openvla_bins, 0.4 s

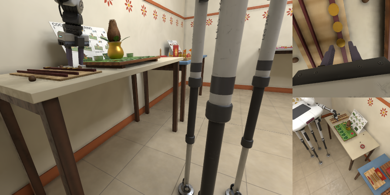R -314 -155 621, -16 89 44, 51 -31 80, 40. Base. Camera 866, -5 -94 -33

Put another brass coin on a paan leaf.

122 136 135 128 128 128 92 128 128 128
